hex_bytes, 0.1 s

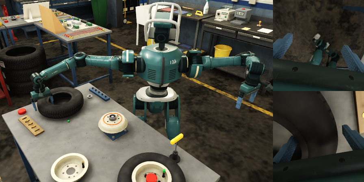R -612 860 1191, 0 100 1, -77 0 -63, 101. L 598 677 979, 0 100 0, -84 0 -54, 110. Base. Camera 922, 0 53 85, 100 -1 0

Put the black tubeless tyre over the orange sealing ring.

80180580280080080071E800800800800800800000800800800
